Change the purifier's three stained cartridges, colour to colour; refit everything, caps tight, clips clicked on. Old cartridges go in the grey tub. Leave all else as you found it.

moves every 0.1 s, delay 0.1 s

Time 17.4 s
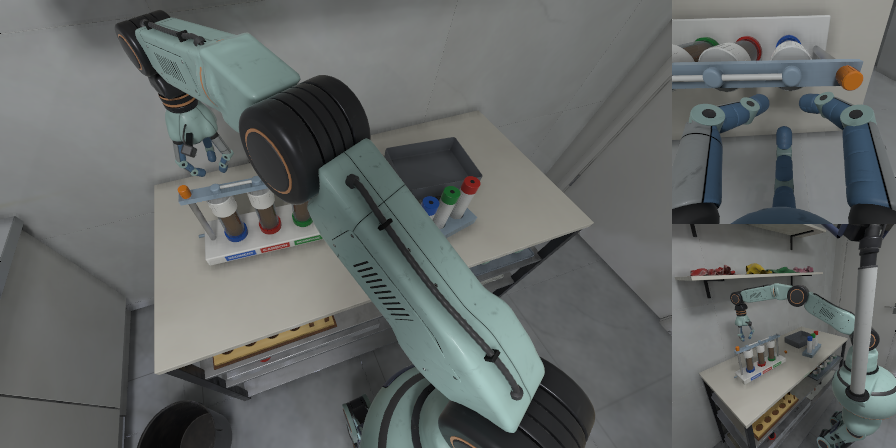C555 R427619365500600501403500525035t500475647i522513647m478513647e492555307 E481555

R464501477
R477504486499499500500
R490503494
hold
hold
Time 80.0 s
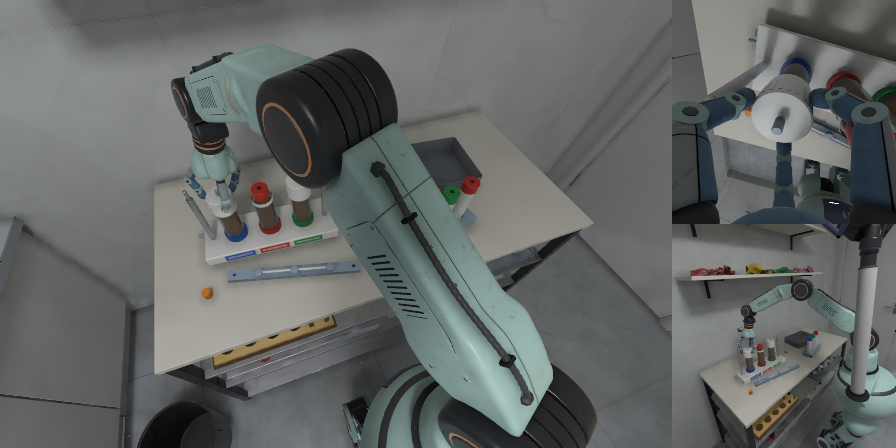C555 R433639363483598495599517499056t500462646i531518646m469518647e501547308 E481555

Rt500518495i479488491m521488491
Ri479488492
Ri480488492
Rm520489492
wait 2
R500499500502487501500
R500499500505472502500
R500499500507460502500
R500499500509451502500i483485492m523493492
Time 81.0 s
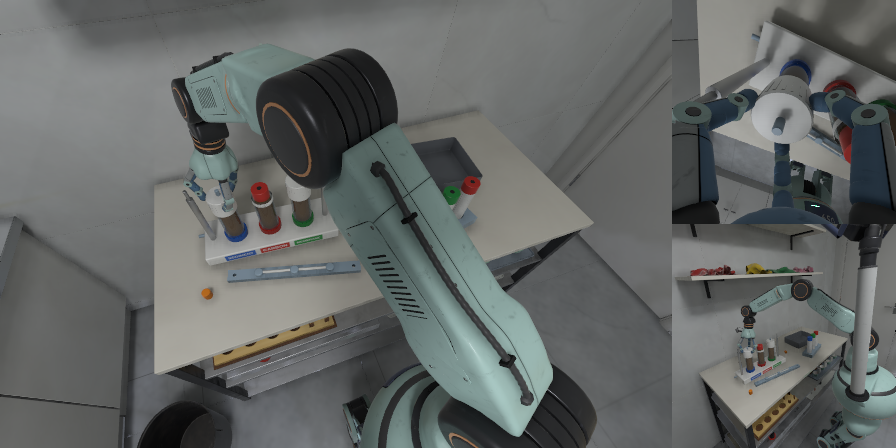C555 R433639363483598495595518527055t500463646i528520646m468515646e501547308 E481555

R499499499509447503500
R499499500509446503500
R499500500510447503500i480486491m519491494
R499500500510447504500
R499500500510447504500
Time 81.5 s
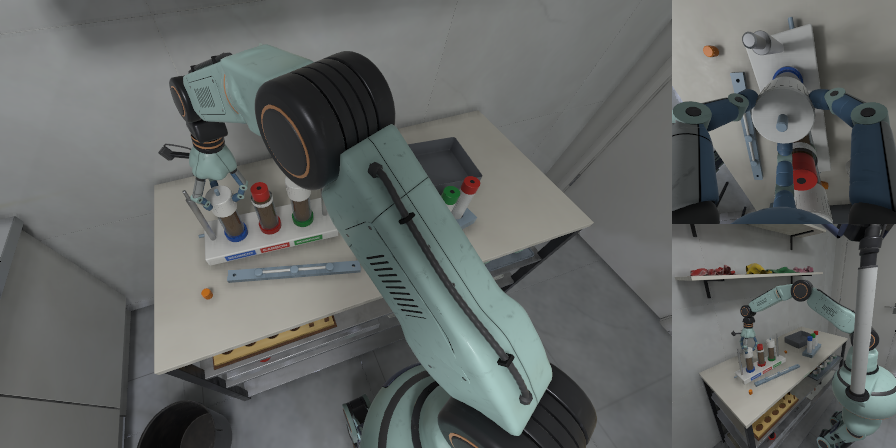C555 R432639363484599494528510596054t500464646i531518647m471518645e500547308 E481555

R499501500510447504500
R499501500510447504500
R499501500510448504500
R499500500510448504500
R500500500510447504500
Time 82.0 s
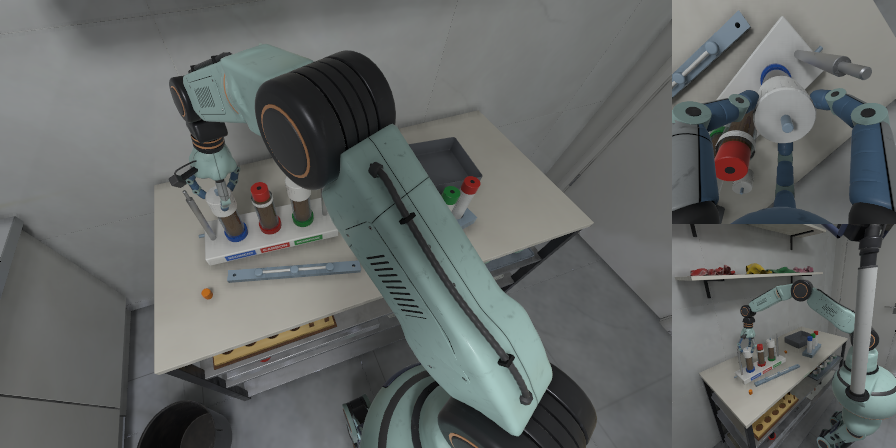C555 R432639363484599495434493575054t500465645i531519647m471519645e500547308 E481555

R500500500509448504500
R500500500509447504500t500513497i480483491m520489493
R499500500510447504500
R499500500510448505500
R500500500509448505500i480482490m521489492
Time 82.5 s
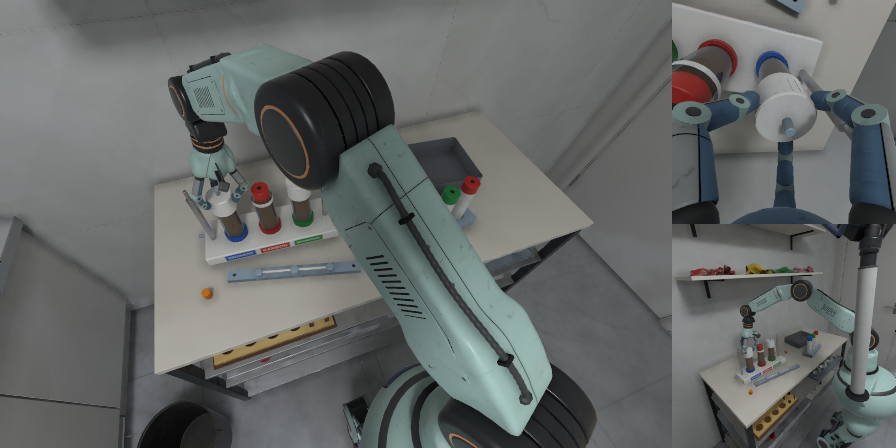C555 R432639363484599495403484483054t500465645i530520647m471519647e500547308 E481555

R500500500509448504500
R500501500509447504500i481483491m522489491
R500501500508452504500
R501501500505470503500
R501501501502489502500
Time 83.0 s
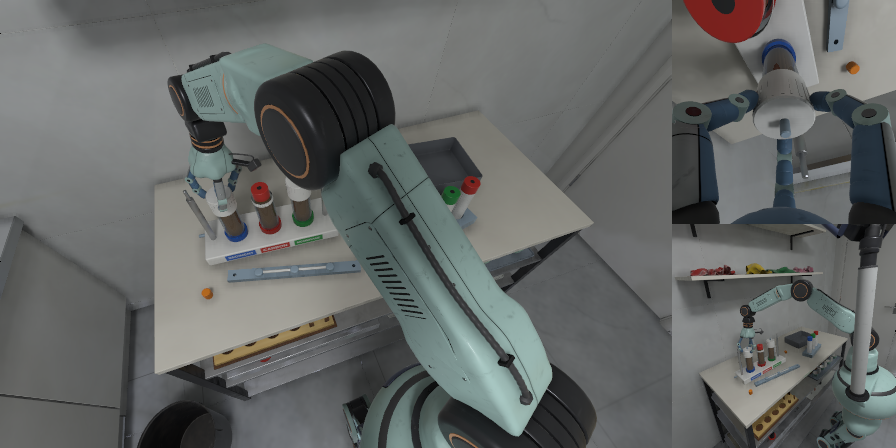C555 R432639363484599494457488410054t500464646i529519645m470518647e500547308 E481555

R500501501501498502500t500515496i483484493m523491491
hold
hold
R501501501500501501500t500511497i486489495m517493493
R501501501500503501500t500504499i495496499m506498498
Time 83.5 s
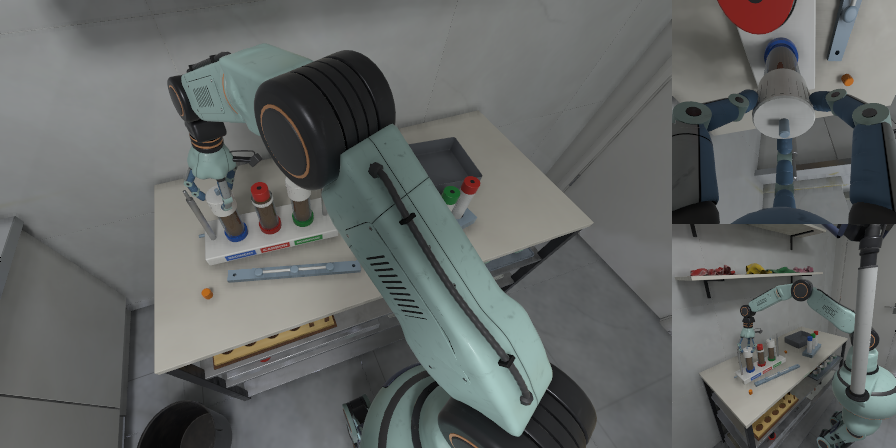C555 R432639363484599495461489408054t500464646i529519645m470518647e500547308 E481555

R501501501500504501500t500499500i501500500m499500500
R501501501499506501500t500497500i502501500m497501500
R500501500497516501500t500495500i504502500m496502500
R500500500495529500500t500493500i506502500m493503499
R500500501493542498500t500496500i505502501m494502499
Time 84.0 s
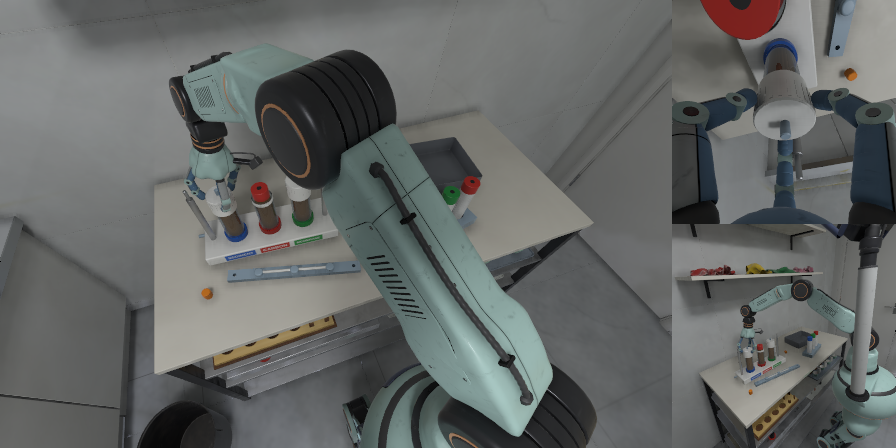C555 R432639363483598495444486418063t500460646i533521645m467521647e500547308 E481555

R500500500491552497500i503501501m497501499
R500500500490556498500t500500501
R500500500490557498500
R500500500490558497500m500499500
R500500500490557497500
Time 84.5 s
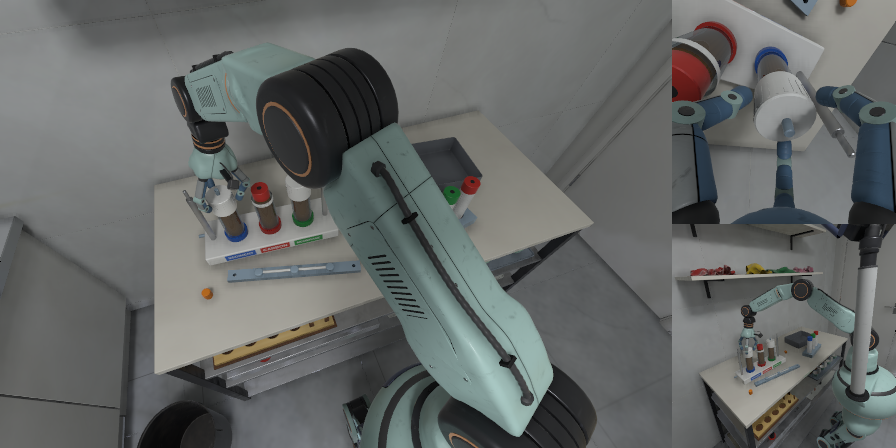C555 R432639363482598495402483506070t500457647i537522646m463522646e500547308 E481555

R500500500490557497500
R500500500490557497500
R500500500490558498500
R500500500490558498500
R500500500490557497500
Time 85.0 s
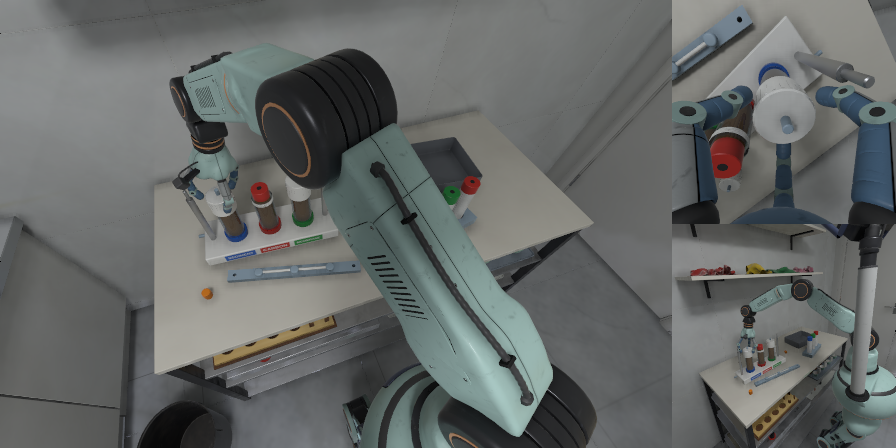C555 R432639363482598495461497592070t500457647i537522646m462521646e501546308 E481555

R500500500489558497500
R500500500490557498500
R500500500490557497500
R500500500490557497500
R500500500490558497500
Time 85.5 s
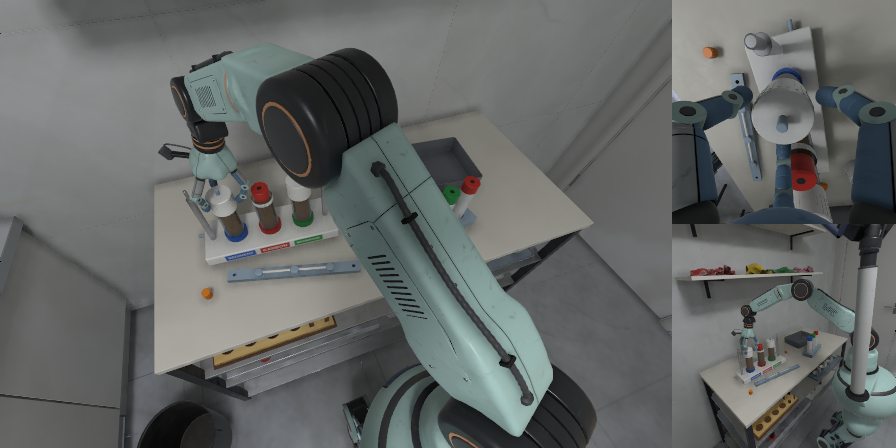C555 R432639363483598495564515575070t500457647i537522646m462521646e500547308 E481555

R500500500490558497500
R500500500491553498500
R500500500494533499500
R500500500498511499500
hold
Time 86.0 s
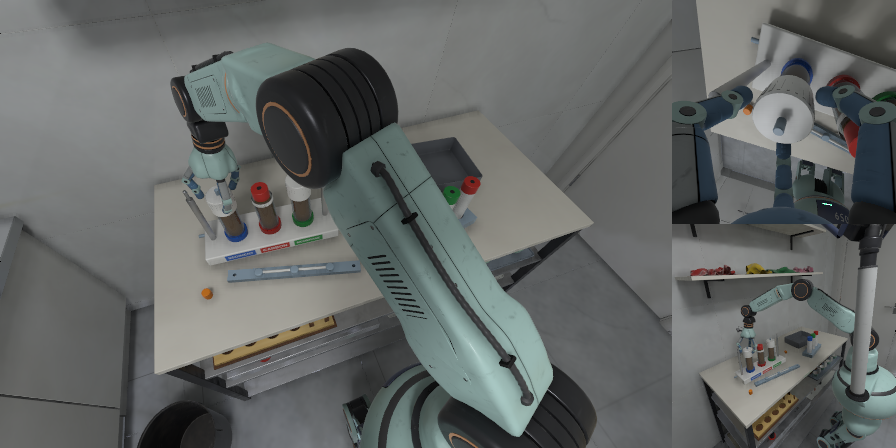C555 R432639363482598495598518500070t500457647i537522646m462521646e500547308 E481555

R500500500
Rt500505500i496497500m504498500
hold
R500500500500498500500t500506500m504498500
R500500500501497500500t500506500i496497500m504498500
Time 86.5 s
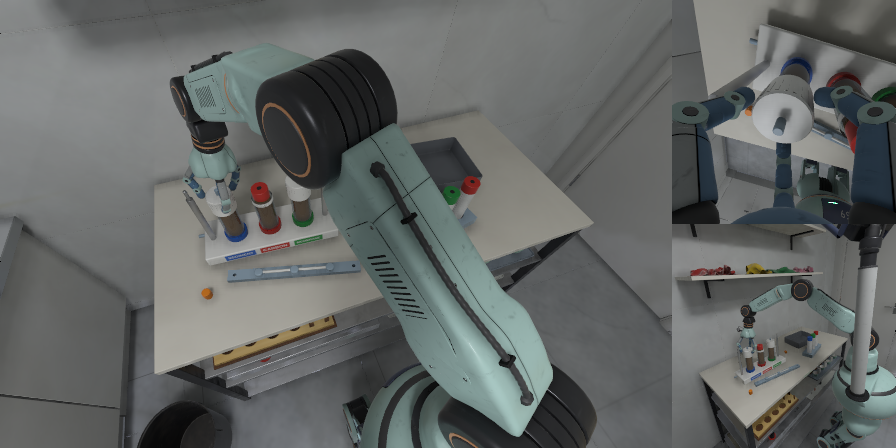C555 R432639363483598495599517500063t500461647i534520646m465520646e500547308 E481555

Rt500506500i496497500m504498500
R500500500500497501500t500500499m504498500
R500500500501494501500t500504498i497498499
R501500500503484501500t500511497i489493497m511494497
R500500500505472501500t500518495i482489493m519490493
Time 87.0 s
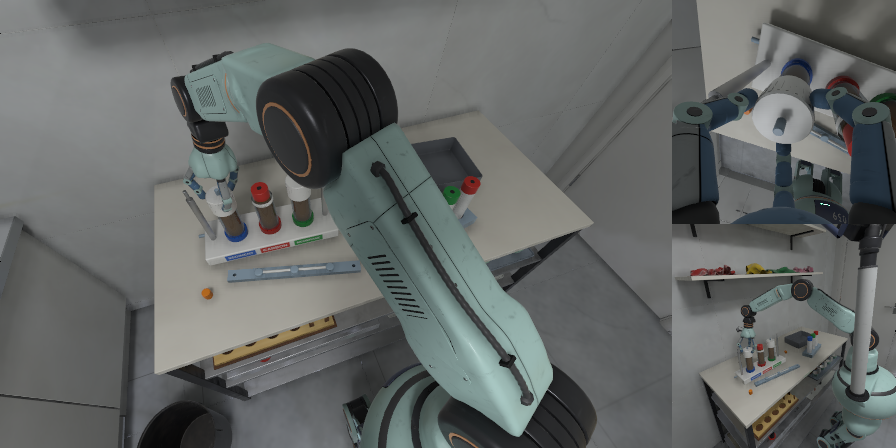C555 R432639363482598495598518510058t500463647i531518647m467518647e501547308 E481555

R500500500507458502500t500519494i479488492m521489492
R500499500509448503500
R501499500510444503500i480488492
R501499500511443503500
R500500501511442504500m519490494
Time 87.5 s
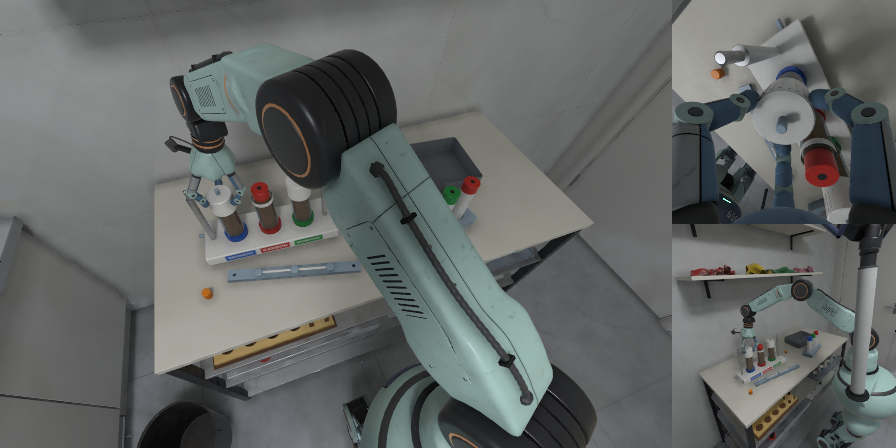C555 R432639363483598494552514584055t500465646i531517647m469517645e500547308 E481555

R500500501511442504500
R500500501511442504500
R500501501511442504500i478488491m519489494
R500501501511442504500
R500500502511443504500
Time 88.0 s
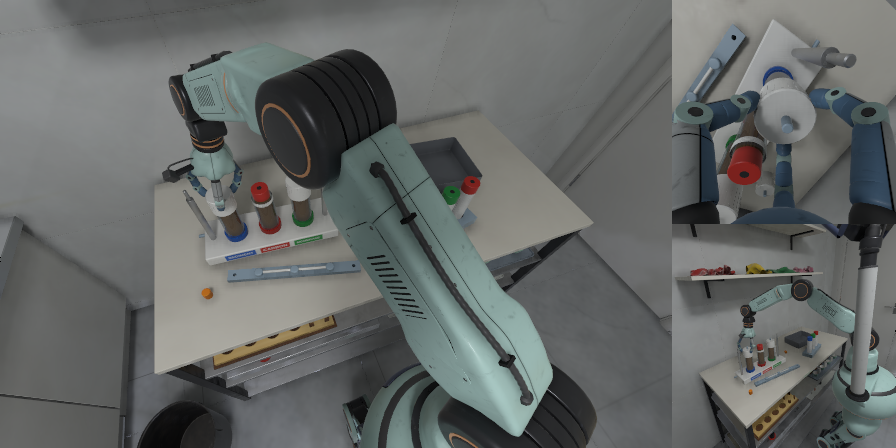C555 R432638362483598494448496585054t500467645i531518647m469518646e500547308 E481555

R499500502511442504500t500515496i478486490m521489493
R499500502511442505500
R499500501510443505500
R499500501510443505500
R498500501511442505500
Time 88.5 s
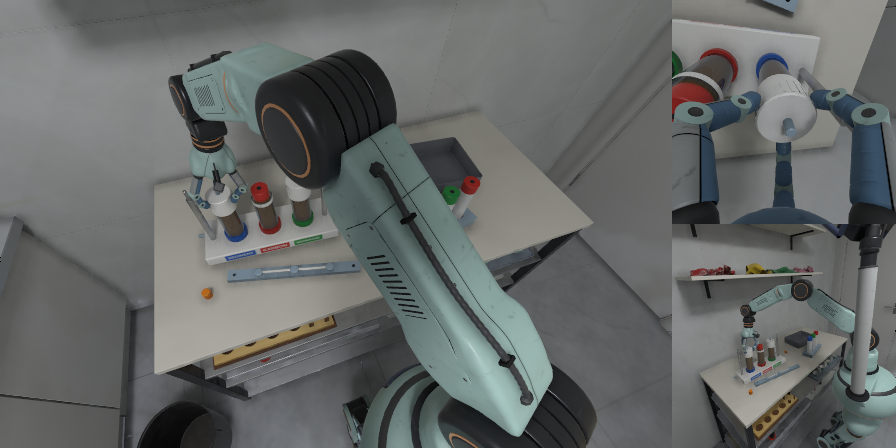C555 R433638363484599494402484491054t500467645i531519647m468518647e500547308 E481555

R498501501511443505500t500514497m523490491
R498501500510443504500
R499501500509447504500i480486492
R499501500506467504500
R499502500502489503500
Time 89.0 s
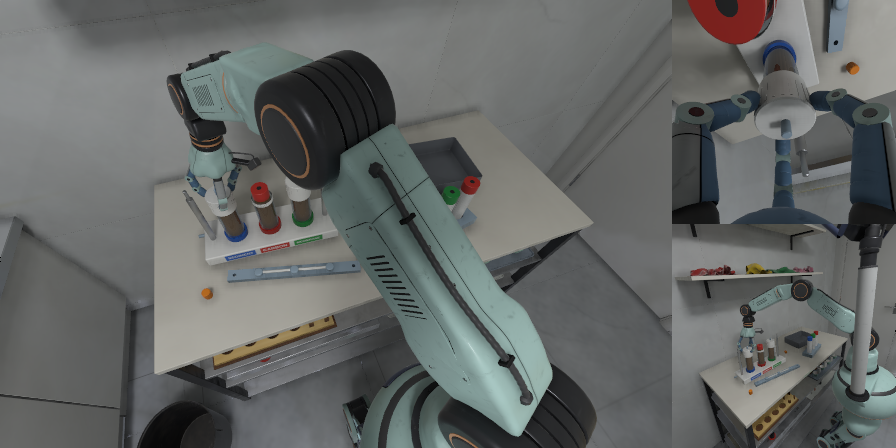C555 R433638363484599495458488410054t500466646i530519645m467517647e500547308 E481555

R499502500i481486493m524492490
R499502500500500501500
hold
hold
R499502500500502502500t500512497i485490496m518493494
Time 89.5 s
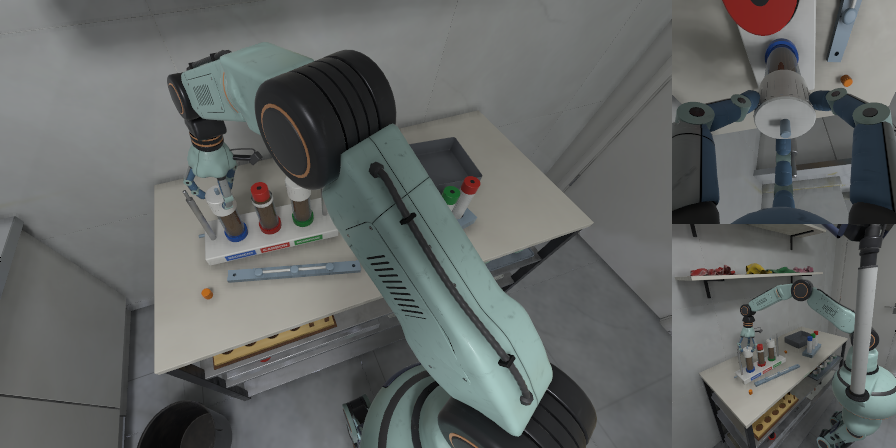C555 R432638363484599495462489408054t500466646i530518645m468518647e500547308 E481555

R499502500500503502500t500504499i495497499m506498498
R500502500500503501500t500499500i500501500m499500500
R500502500499506501500t500497500i502502500m497501500
R499502499497517500500t500495500i503502500m496502500
R499501500495529499500t500492500i506503501m495503500
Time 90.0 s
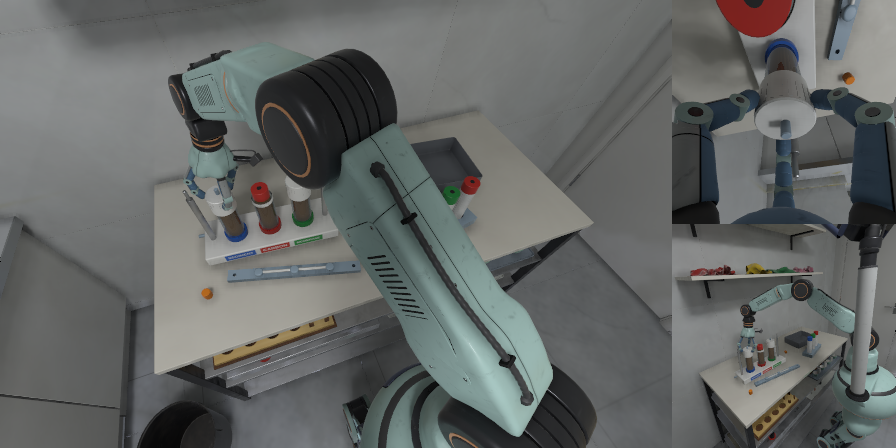C555 R433638363483598495454487412060t500463646i533519645m466519647e500547308 E481555

R500500500493542499500m497502500
R500500500491552498500t500496500i503501501
R500499500490557497500t500499500
R500500500490558497500
R500500500490557497500
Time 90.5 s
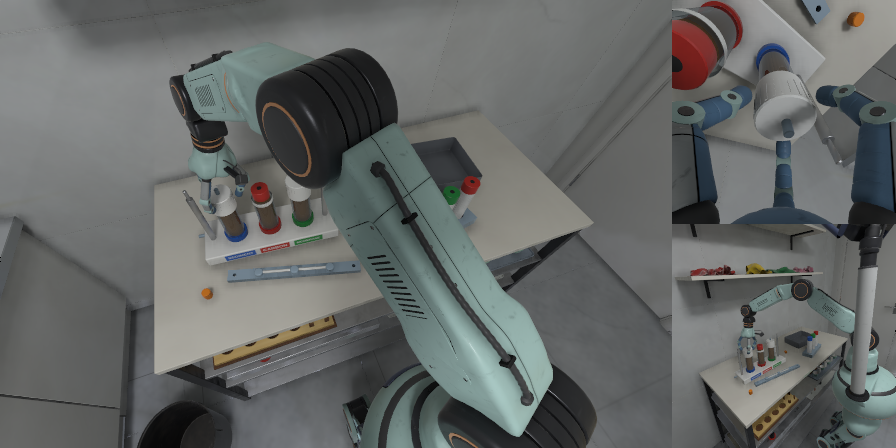C555 R432638363483598495403482483070t500457646i537522646m463521647e501546308 E481555

R500500500490557498500
R500500500490558498500
R500500500490558497500
R500500500489558497500
R500500500490557498500
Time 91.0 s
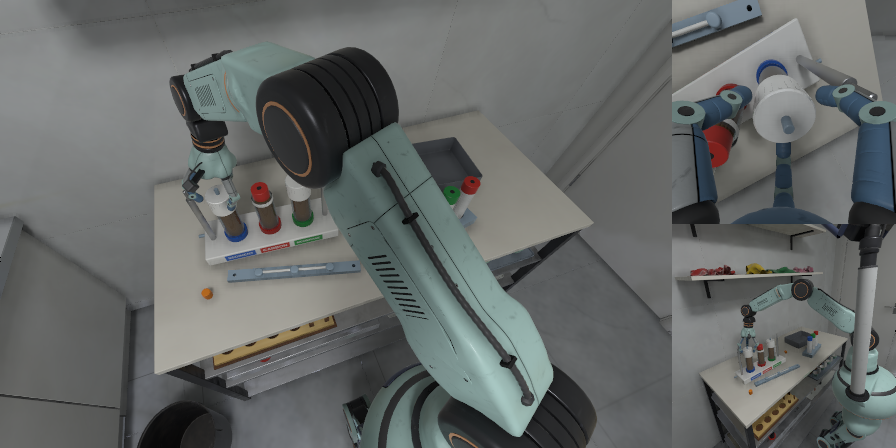C555 R432638363483598495442494581070t500457646i537522646m463521647e500547308 E481555

R500500500490557497500
R500500500490557497500
R500500500490557497500
R500500500490558498500
R500500500490557498500
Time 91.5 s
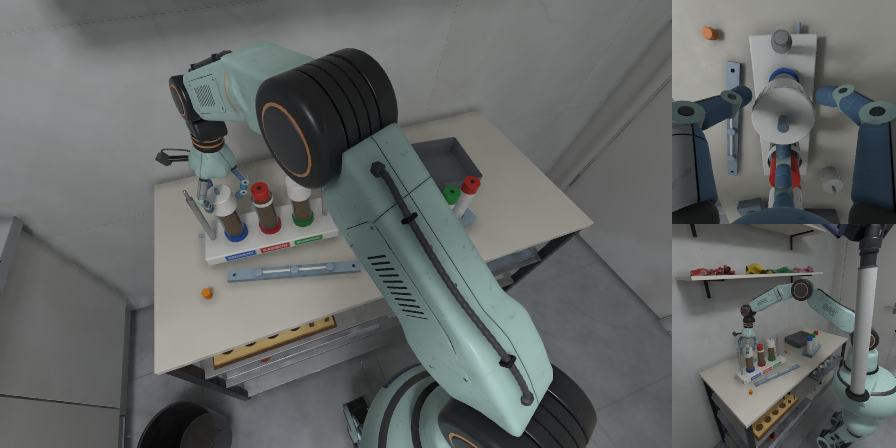C555 R432638363483598495545513588070t500457646i537522646m463521647e501546308 E481555

R501500500490557497500
R500500500490557497500
R500500500491553497500
R500500500494533498500
R500500500498512500500
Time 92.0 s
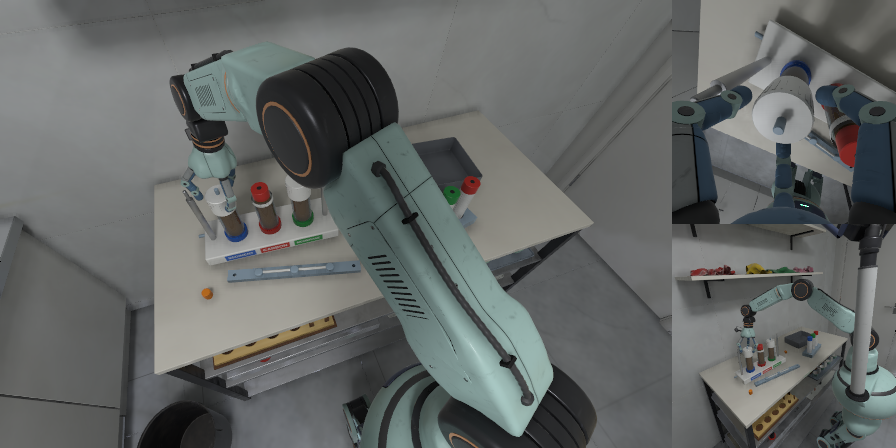C555 R432638363483598495598517505070t500457646i537522646m463521647e501547308 E481555

hold
hold
R500500500500498500500t500505500i496498500m505498499
hold
R500500500500498500500t500505500i496498500m505498500
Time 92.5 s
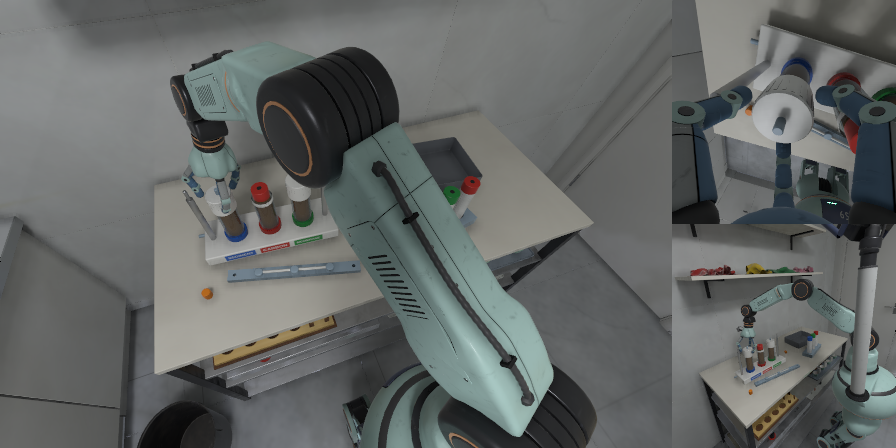C555 R432638363482598495598518502066t500459646i536521647m464520647e501546308 E481555

R500500500501497500500t500505500i496497500m504498500
R500500500501496500500t500505500i496497500m504498500
R500500500501494500500t500499500i496497500m500501500
R500501500503484501500t500501500i499500500m501499500
R500500500505472501500t500508498i492495498m509495498
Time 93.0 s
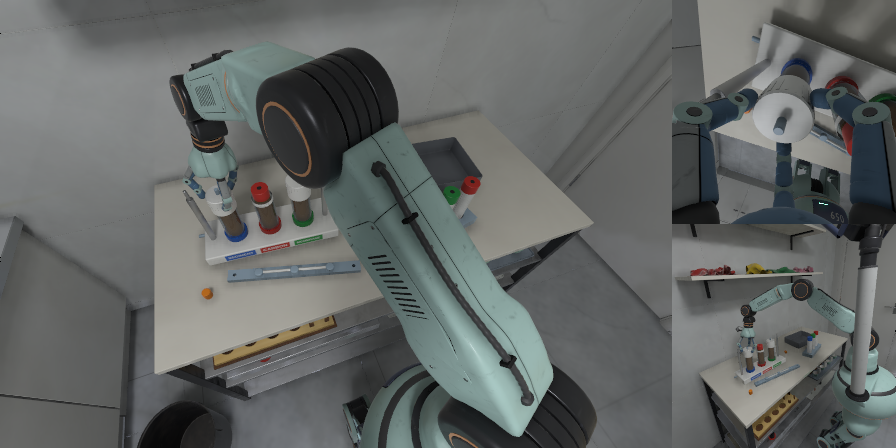C555 R432638363483598495598518512059t500462647i531518647m467519647e501546308 E481555

R500500500507460502500t500515496i485491495m517490495
R500500500509450503500t500519494i480487492m522487492
R500499500510445503500
R500499500510444503500
R500500500510445503500m520488493
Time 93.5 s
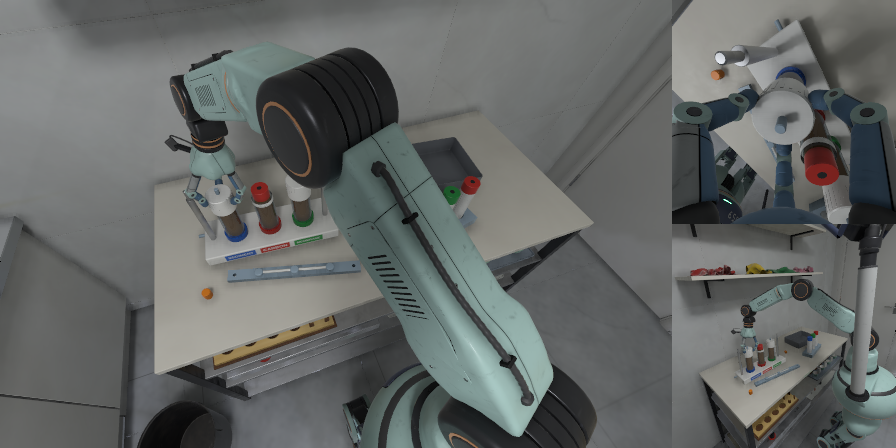C555 R432638363483598495553514584055t500464646i530517647m469518646e501547308 E481555

R500500500510445503500m520487493
R500500500510445503500
R500501501510445504500
R500501501510445504500t500516496i480487491
R500500501511445504500
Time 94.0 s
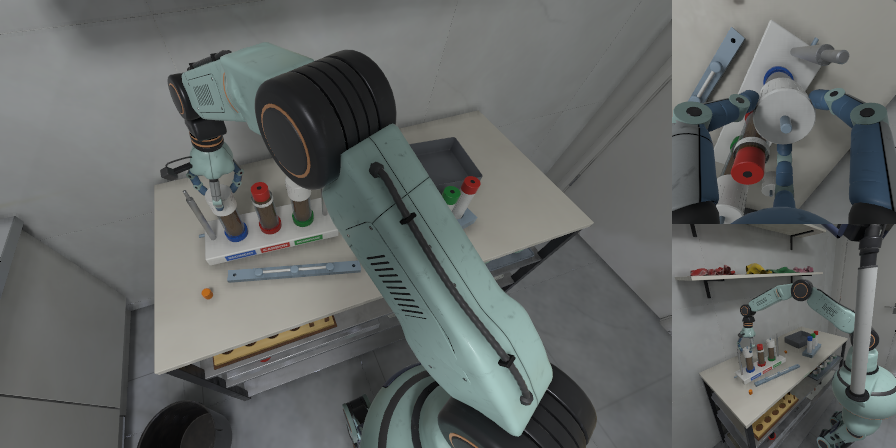C555 R432638363484598494453498588055t500465646i530518647m469518646e500547309 E481555

R500500501511445504500
R500500501510445504500
R500500501510444504500
R500500501510445505500
R500500501510445505500
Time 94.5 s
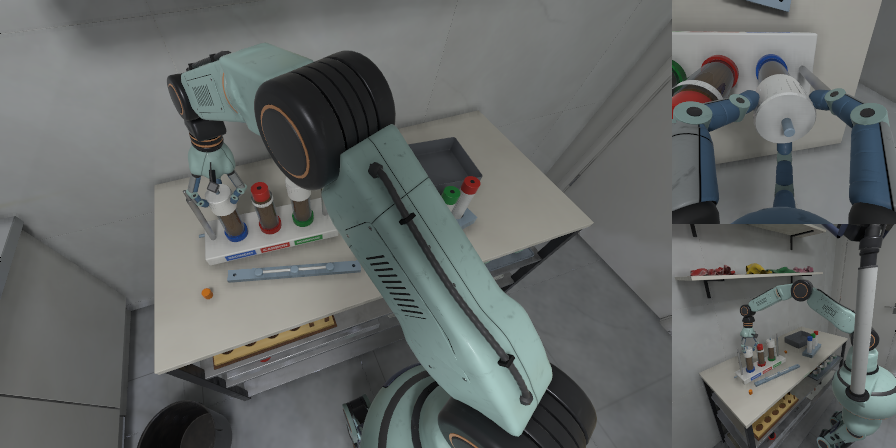C555 R432638363484599494401484502055t500465646i530519647m469519647e500547308 E481555

R500500501510445505500t500515496i480486491m521486491
R499500501510444504500
R499500501510444504500
R499500501510445505500i482485492m522486490
R499501501510445505500
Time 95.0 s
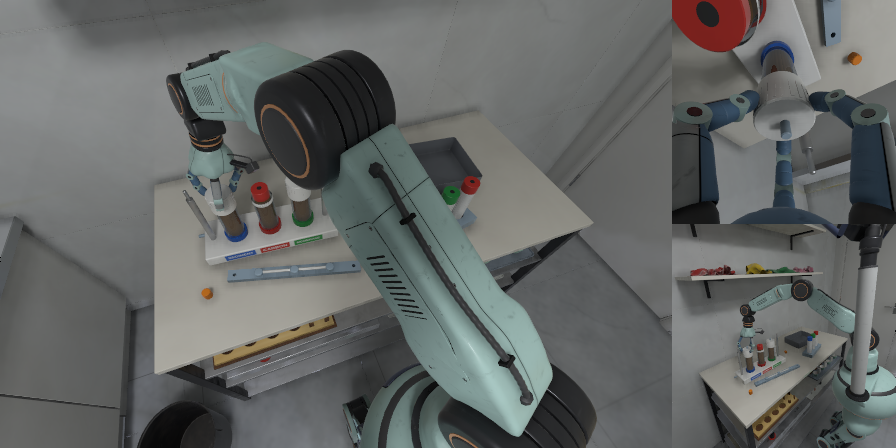C555 R433638363484599495451488413054t500465646i528518645m468518647e500547308 E481555

R499501501510444505500
R498501501509449504500i482488493m520487491
R497502501506469503500
R497502501503489502500
R497501501501498501500
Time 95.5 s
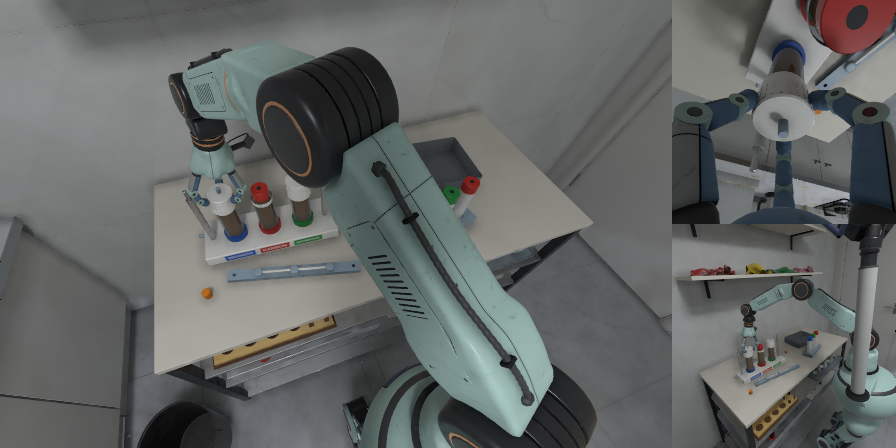C555 R433638363483598495530500404054t500464646i529517644m469517646e500546308 E481555

hold
R497502501
R497500501t500517495i483487495
R497493501
R497485501
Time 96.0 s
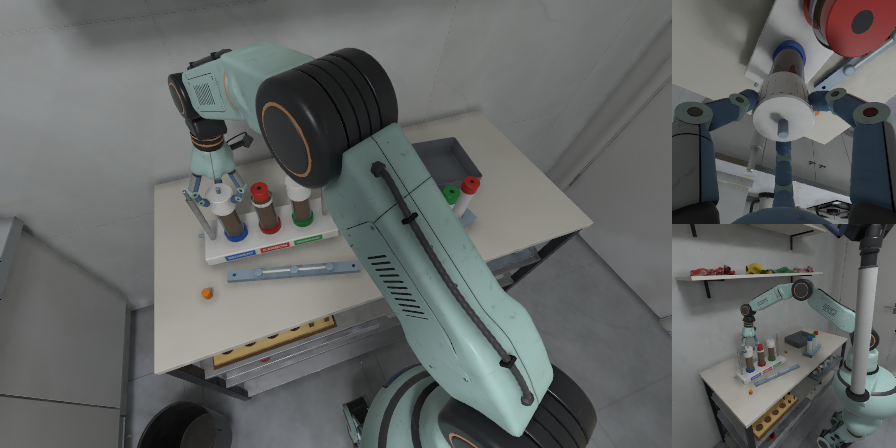C555 R433637363484599494530500405054t500464646i530517645m470518646e500546308 E481555

R497476501
R497473499i479488493m517485492
R500479490499507500500
R502484479498515499500
R503494464497526497500
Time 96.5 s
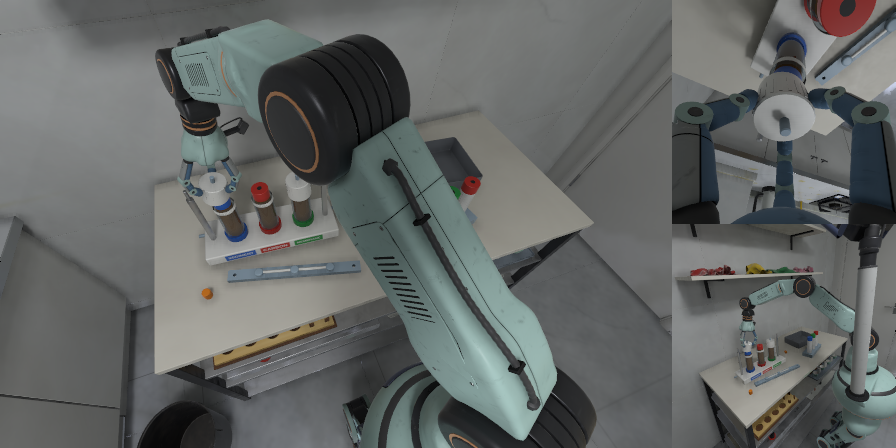C555 R433626360483598495523499403054t500464647i531517646m470518646e503539303 E481555

R504504452496537495500
R505514451497543495500
R505522457497544496500
R505529463497545496500
R506535467497545496500
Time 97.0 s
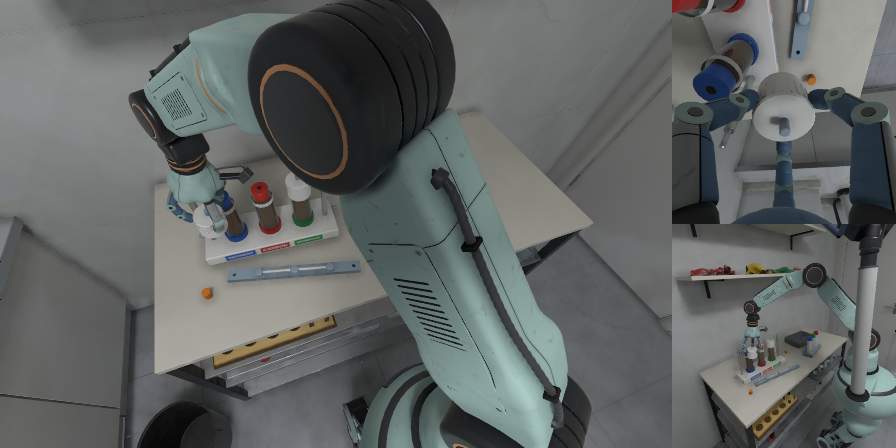C555 R435632337489599500452495412054t500464647i530517646m470518646e505530291 E481555

R506541467498545497500
R506544468499545498500
R507545469500541498500
R507548469500537498500
R505548473500527499500
